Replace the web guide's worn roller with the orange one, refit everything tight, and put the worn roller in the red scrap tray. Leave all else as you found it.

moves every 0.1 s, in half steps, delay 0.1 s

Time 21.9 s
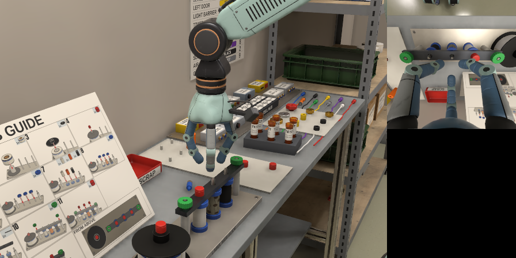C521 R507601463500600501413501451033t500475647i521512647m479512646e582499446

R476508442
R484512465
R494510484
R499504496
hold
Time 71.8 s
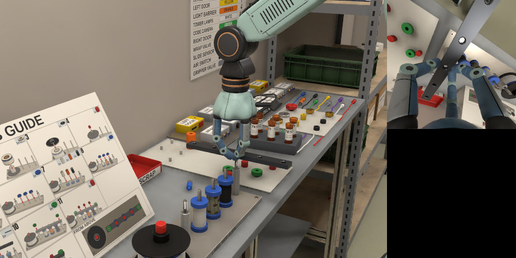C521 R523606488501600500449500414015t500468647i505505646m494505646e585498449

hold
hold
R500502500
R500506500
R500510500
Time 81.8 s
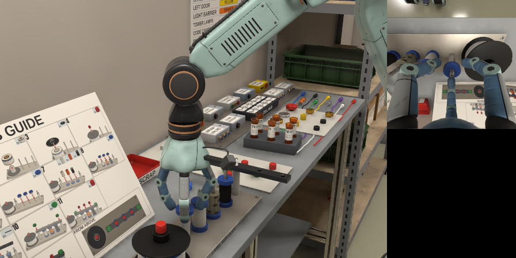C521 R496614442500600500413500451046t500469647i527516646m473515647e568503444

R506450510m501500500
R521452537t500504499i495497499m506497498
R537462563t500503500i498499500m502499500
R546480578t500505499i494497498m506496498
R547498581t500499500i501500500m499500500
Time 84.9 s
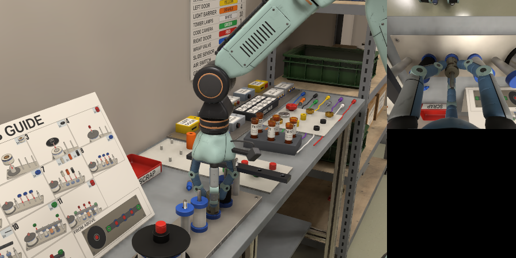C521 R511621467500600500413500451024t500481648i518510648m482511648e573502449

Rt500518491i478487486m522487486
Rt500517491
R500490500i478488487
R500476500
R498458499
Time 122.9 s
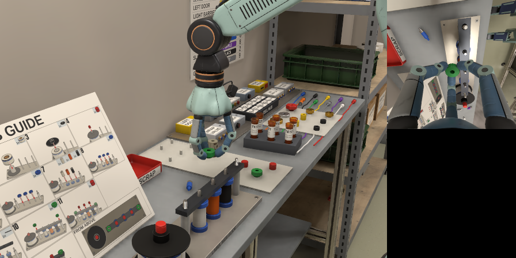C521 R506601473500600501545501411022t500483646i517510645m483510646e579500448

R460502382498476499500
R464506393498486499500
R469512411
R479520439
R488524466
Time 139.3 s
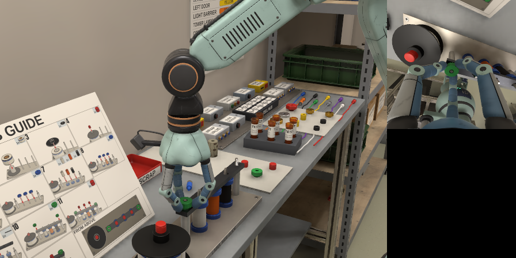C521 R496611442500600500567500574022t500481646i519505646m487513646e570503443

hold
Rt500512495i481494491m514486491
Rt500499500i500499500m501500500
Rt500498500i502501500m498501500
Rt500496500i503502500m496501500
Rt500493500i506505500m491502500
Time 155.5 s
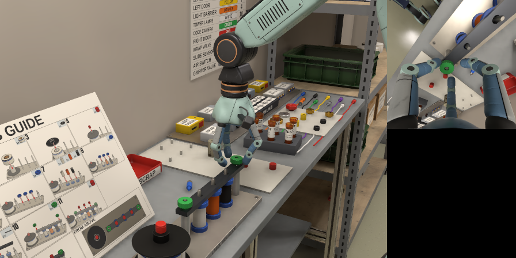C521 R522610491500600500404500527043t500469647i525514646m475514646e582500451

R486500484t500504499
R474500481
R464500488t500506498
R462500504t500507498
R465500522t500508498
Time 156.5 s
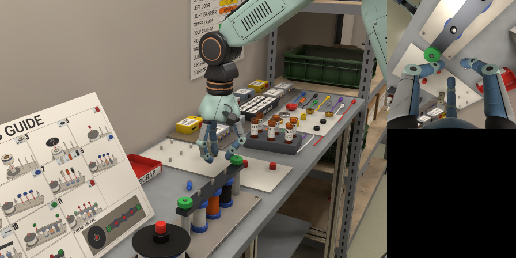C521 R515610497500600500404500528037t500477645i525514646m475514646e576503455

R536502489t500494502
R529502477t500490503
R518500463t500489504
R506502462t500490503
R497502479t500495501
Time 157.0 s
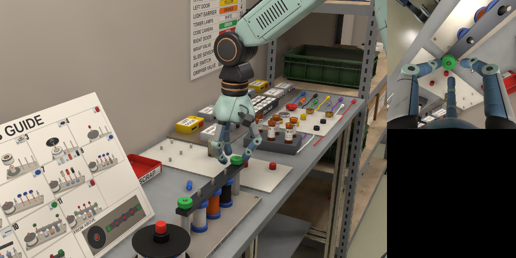C521 R522610492500600500404500527043t500468647i525514646m475514646e582500451

Rt500499500
Rt500503499
Rt500505499
R505500497
R516502496
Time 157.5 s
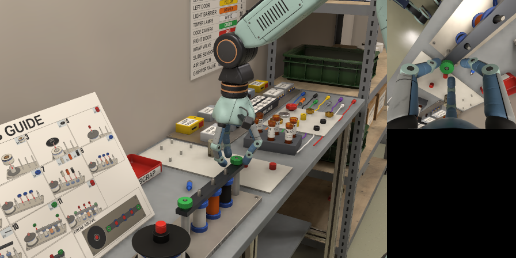C521 R523610491500600500404500527042t500470647i525514646m475514646e582499451

R516502496500478500500t500503499
R509502498500436500500t500501500
R502502501500408500500
R500500500500400500500
R498500499500400500500
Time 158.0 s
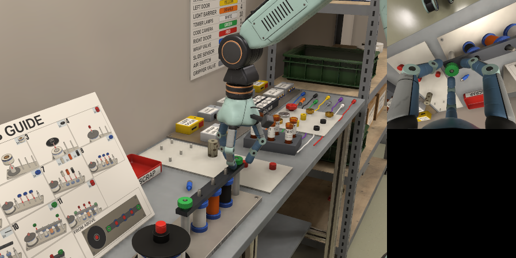C521 R525611491500600500405500468041t500472647i525514646m475514646e583499450

R498500499500398500500
R500500500500398500500
R500500500499400502500
R500500500499400502500
R500500500502400501500
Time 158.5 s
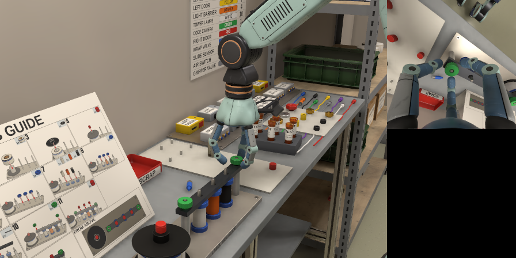C521 R525611491500600500463500407041t500472647i525514646m475514646e583499450

R500500500502400501500
R501500498500400500500
R500500500500422500500t500505500i496498500m504498500
R500500500500462500500
Rt500505500i496498500
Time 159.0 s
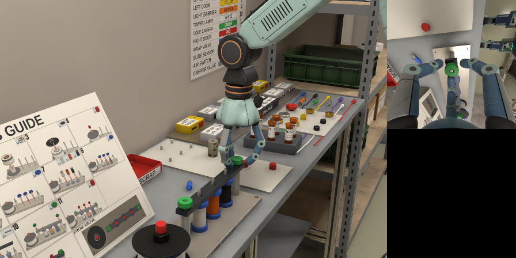C521 R525611491500600500543500410037t500474647i523513646m477513646e583499450

Rt500505500i496498500m504498500
Rt500505500i496498500
Rt500505500i496498500m503498500
Rt500500499i496498500m504498500
Rt500499499i501500500
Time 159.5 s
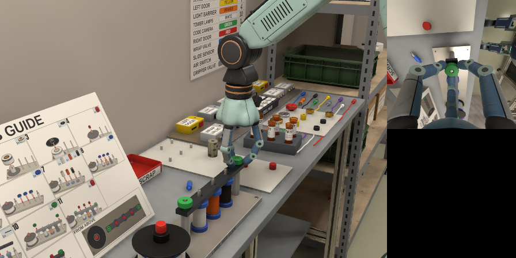C521 R525611491500600500544500410026t500480647i518511647m481511646e583499450

Rt500506498i495497498m504498499
Rt500516494i483490491m515492492
Rt500521490i476487486m521488487
Ri478487486
R500500500500526500500t500519491
R500500500500572500500t500520490i478486485m522488486
R500500500500604500500t500518491i479487487m520488488
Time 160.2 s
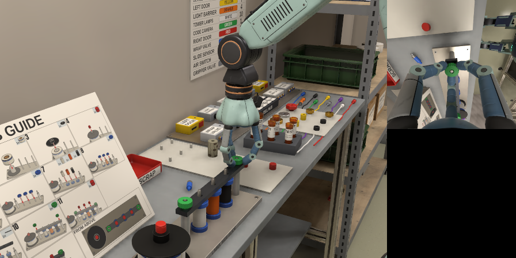C521 R525611491500600500529500404022t500482646i517510646m483510646e583499450

R501500498500614500500t500519490i477487485m521486486
R501500498500614500500t500522489i474485483m523484484
R500500500498614499500t500524486i471484480m526483481
R500498500498614499500t500525486i470483479m527483480
R500498500500616500500
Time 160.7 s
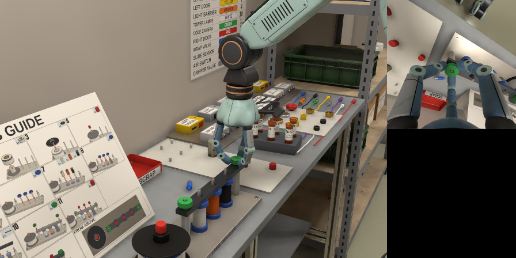C521 R525611491500600500438500421022t500482646i517509646m484510645e583499450

R498498499500616500500
R498498499500614500500
R498498499498614499500
R498498499498616499500
R498498499500614500500
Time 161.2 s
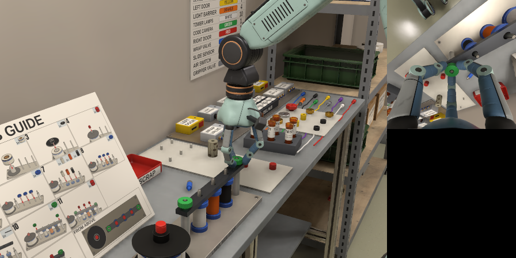C521 R525611491500600500404500529021t500482646i517509646m484510645e583499450

R498498499501614498500
R498498501500614500500
R499498502500614500500
R499498502500616500500
R499498502500614500500
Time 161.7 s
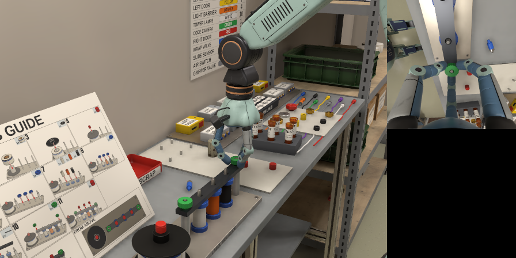C521 R525611491500600500471500596021t500482646i517509646m484510645e583499450

R499498502500614500500i470484479m526482480
R499498502501614498500
R499498502501616498500
R499498502500614500500
R499498502500590500500
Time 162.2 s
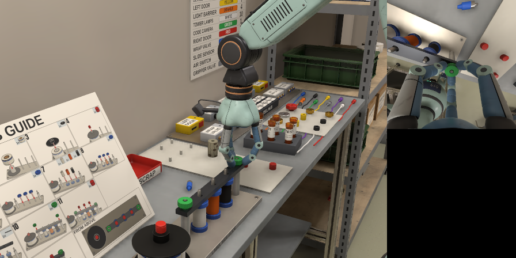C521 R525611491500600500571500571021t500482646i517509646m484510645e583499451

R499498502500544500500
hold
Ri468487479m525479480
hold
R501498502500514500500
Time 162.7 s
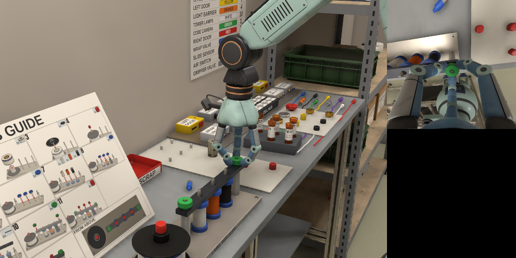C521 R525611491500600500593500536021t500482646i518508646m485511645e583499450

R501498502501538498500
R499498502501540498500
R499498502500520500500
Rm524478480
R501498502500502500500
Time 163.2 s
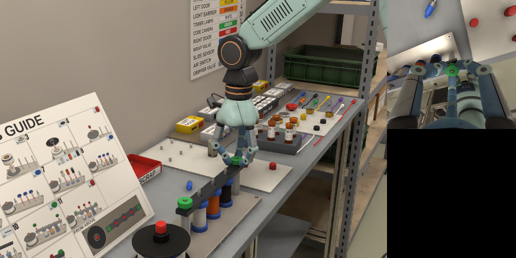C521 R525611491500600500599500516021t500482646i518508646m485511645e583499451

Ri467488478m523477480
R501498502500514500500
R501498502500538500500
R501498502500542500500t501525486i467489479m523477480
R501498502500522500500
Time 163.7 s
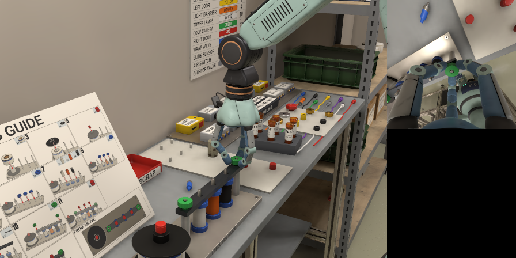C521 R525611491500600500600500495021t500482646i518508646m485511645e583499450

hold
hold
R502498501501528498500t501525486i467490479m523475480
R502498501501548498500
R501498502500536500500
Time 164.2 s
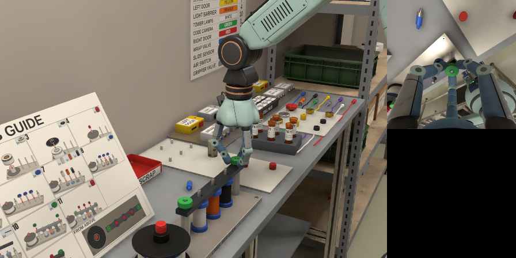C521 R525611491500600500597500476021t500482646i518507646m485511645e583499450

Rt501525486i465492478m521474480
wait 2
Rt500513494i482493491m513486491
Rt500499500i500499500m501500500
Rt500498500i502501500m498501500
Rt500496500i503503500m496501500
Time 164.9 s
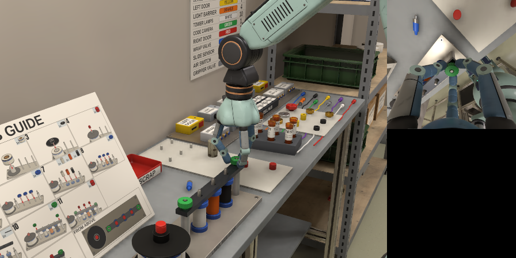C521 R525611491500600500595500470026t500479647i520506646m484514646e583499450

Rt500492500i506506500m492502500
Rt500492499i505506500m491502500
Rt500495500m494501501
Ri501503500m497500501
R500492500
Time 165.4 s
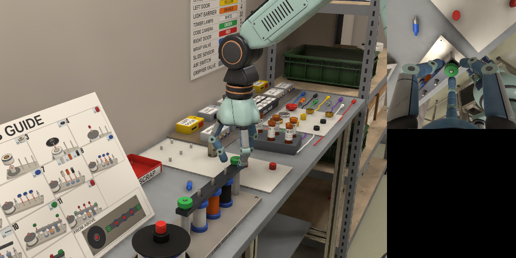C521 R525611491500600500595500470041t500471646i525513646m475515646e583499450

R500478500m500499500
R499470504500482500500
R499468510500448500500
R499472518500422500500t500502499i498499499m503498499
R497478528500408500500t500511496i488493495m513492495
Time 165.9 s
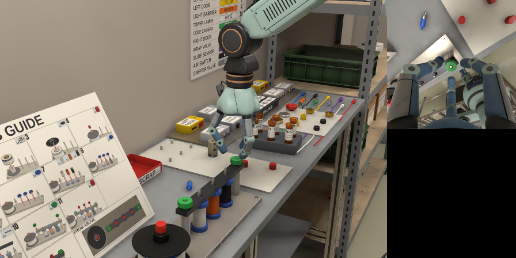C521 R525604493500600500600500495041t500471647i525514646m475514646e585498449

R496486532500400500500t500503499i497499499m503498499
R495492534500398500500t500510497i488493496m512493495
R497494536500396500500t500498502i503502503m496502503
R497498536500398500500t500505499i493497498m507496498
R497504536499396502500t500495502i506504503m494504503
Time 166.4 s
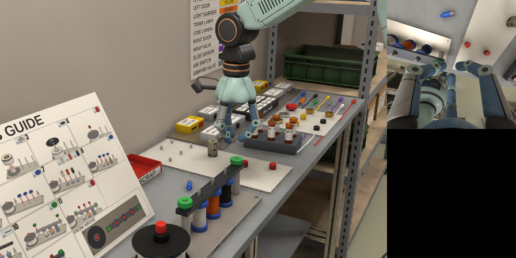C521 R524601502500600500562500579023t500479645i517509644m484509644e583499452

R497508536501398502500t500496502
R497514534502396501500
R498518531502396501500
R498524524500398500500
R497528520500398500500
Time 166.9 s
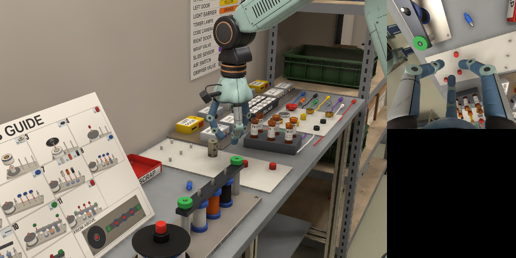C521 R523604511500600500469500595033t500475647i521512646m479512646e579502457

R498532516501398502500
R499534512501398502500
R499536510500396500500
R500536508500398500500
R498536506502396501500
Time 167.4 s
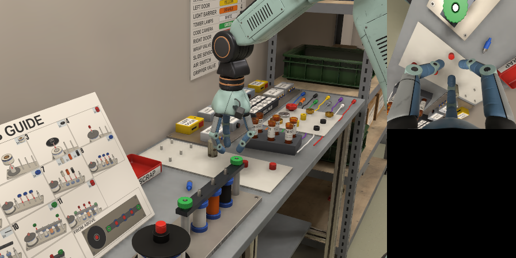C521 R522614514500600500404500527033t500475647i521512646m479512646e574505462

R499534504502398501500
R499534502500414500500
R501534502499440502500
R502526501499466502500
R500510500502486501500
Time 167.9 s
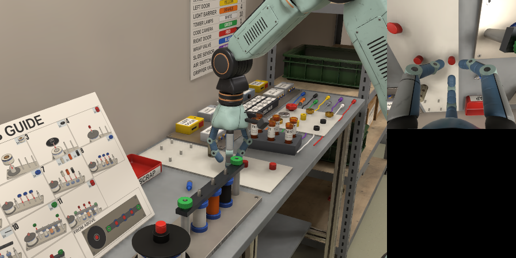C521 R522623515500600499412500453033t500475647i521512646m479512646e571508466

hold
hold
hold
R501516498
R501530498
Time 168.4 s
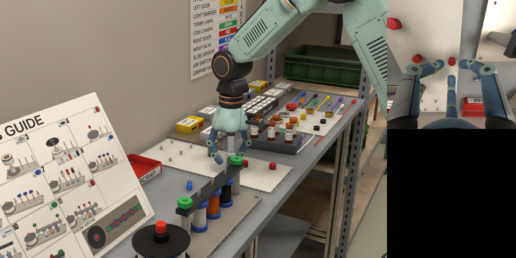C521 R522625515500600500413500450033t500475647i521512646m479512646e570509467

R500534500
R500530500
R500518500
hold
hold
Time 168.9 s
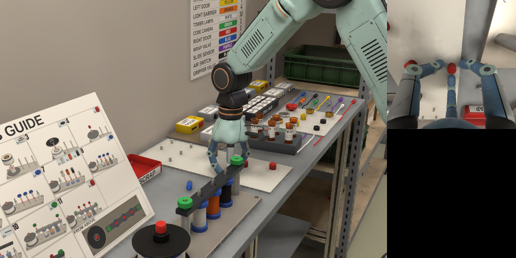C521 R522631515500600500413500450033t500475647i521512646m479512646e568511469

Rt500506500i496498501m503498501
hold
Rt500506500i496497500m504497500
Rt500506500i495497500m505497500
Rt500506500i495497500m505497500
Rt500506500i495497500m505497500
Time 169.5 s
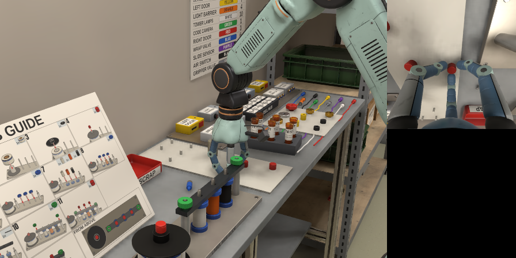C521 R522631515500600500413500450021t500483647i517510647m483510647e568511469

Rt500506499i494497499m505497499
Rt500504498i494496497m506497497
Rt500510494i486492491m514492491
Rt500516490i478487485m521488485
R500498500t500517490i478488485m521488486
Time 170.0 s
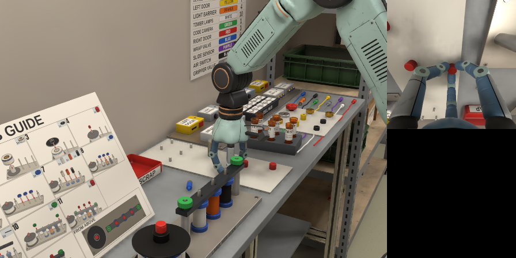C521 R522631515500600500413500450013t500487646i514508647m487507646e568511469

R500490500
R500480500
R500474500m520489488
R500472500
R500482500
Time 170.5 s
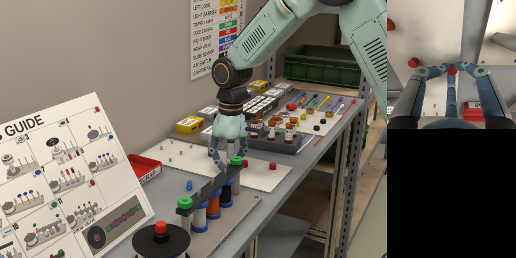C521 R522626515500600501413500450012t500488646i514508647m488507646e570509467

hold
R500500500
hold
R500498500
R501484498
R499466496
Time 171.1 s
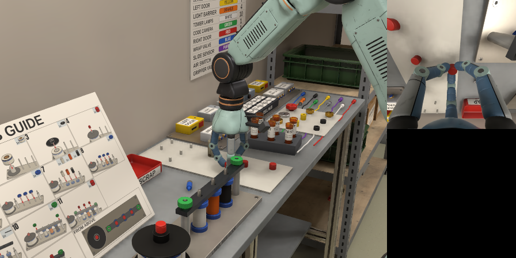C521 R522625515500600500413500450012t500488646i513508647m487507646e570509467

R495444486498500499500
R490430475
R483424448
R477428422
R471450406
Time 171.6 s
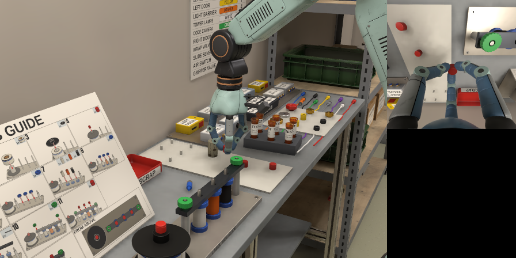C521 R519607506500600500413500450012t500488646i513508647m487507646e578502456

R466468394
R465486390t500515492m521490487
R465496388
R463500387498500499500
R465502390
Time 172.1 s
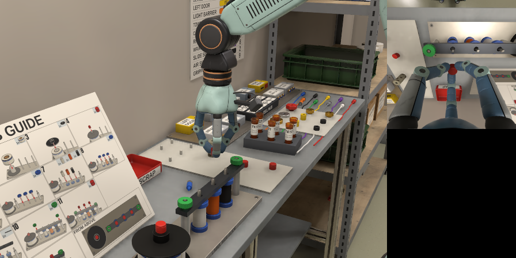C521 R511601477500600501413500450012t500488646i514508647m488507646e582499448

R469506399
R474512417
R482520444
R490524468
R497516489
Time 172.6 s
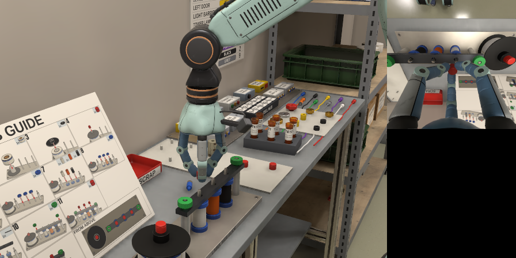C521 R504603456500600501413500451012t500488646i514508647m488507646e579499445

hold
hold
hold
R500510500t500516491i476487483
R498518499i475486482m522489486
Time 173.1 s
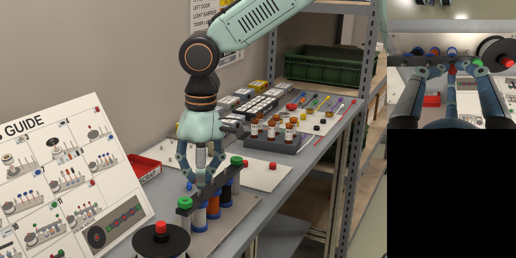C521 R504605455500600500413500450012t500488646i514508647m488507646e578500445

R498522499
R500520500
R500516500i475487483
R500510500
R500508500
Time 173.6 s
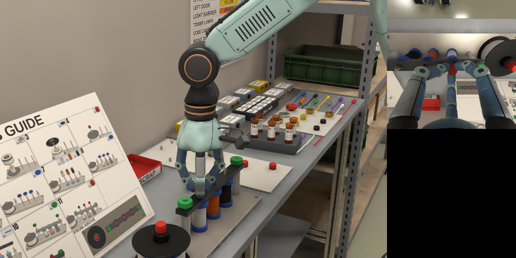C521 R503610454500600500413500450012t500488646i513507646m488507646e575501446

R500510500
R500510500
hold
R500506500
R500504500
hold
R500504500
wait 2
R500500500
R500496500
hold
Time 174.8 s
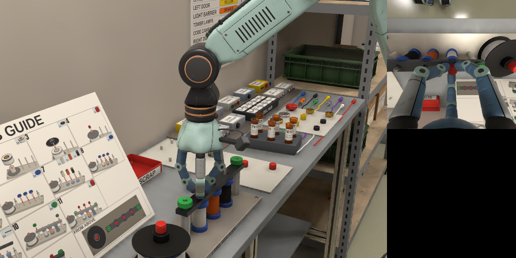C521 R503611454500600500413500450012t500488646i513508646m488507646e575501446

hold
Rt501513493i480490488m517492490
Rt500504498i493496497m506497497
Rt500499500i501500500m499500500
Rt500497500i502501500m497501500
Rt500495500i504503500m496502500
Rt500489500i507505499m492505500
Rt500491500m494504500
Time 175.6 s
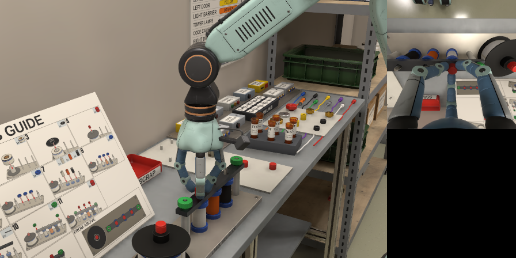C521 R503610454500600500413500450020t500483646i517509647m484509646e576501446

Ri503502500
R500498500
R501486502
R502472507
R511464528
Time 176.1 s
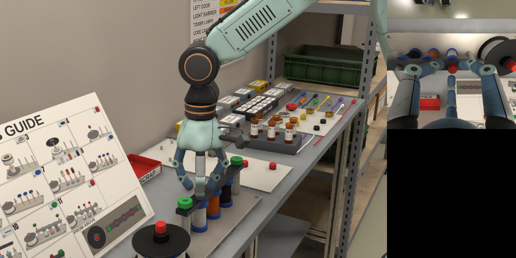C521 R504609455500600500413500450033t500475646i521512647m479512646e576500446

R521462553
R531474578
R537486596
R541496604
R543500606
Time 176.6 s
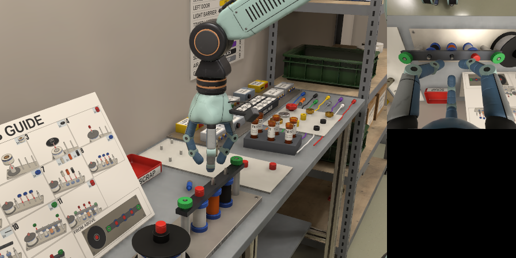C521 R511601474500600499413499450033t500475646i521512647m479512646e583499448

R541502604
R543502606
R541508606
R543514606
R541520604
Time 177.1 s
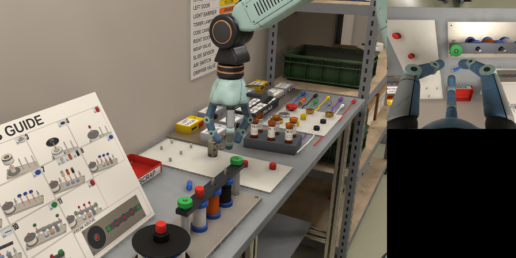C521 R521602500500600499413499450033t500475646i521512647m479512646e582500453

R540528601
R539542597
R535556588
R527566565504500501500
R518568542
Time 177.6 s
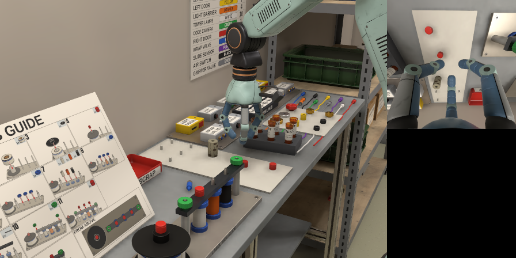C521 R532613528500600499413500450033t500475646i521512647m479512646e575507469

R509554521
R502538507
R499522502
hold
hold
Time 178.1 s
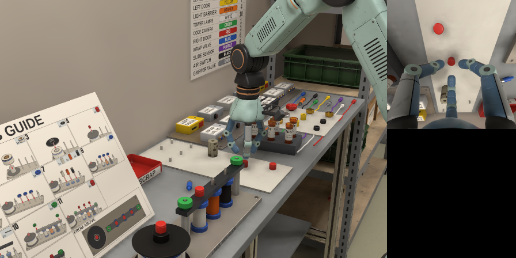C521 R534624532500600500413500450033t500475646i521512647m479512646e573511474

hold
R501516498
R502530499
R500534500
R500528500
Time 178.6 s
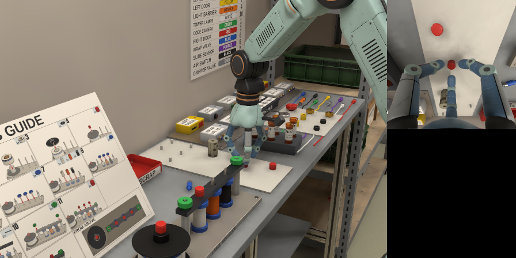C521 R534629532500600500413500450033t500475646i521512647m479512646e572512476

R501516498
hold
R500500500
Rt500504500i496498500m503498500
hold
Rt500504501i496497500m503498501
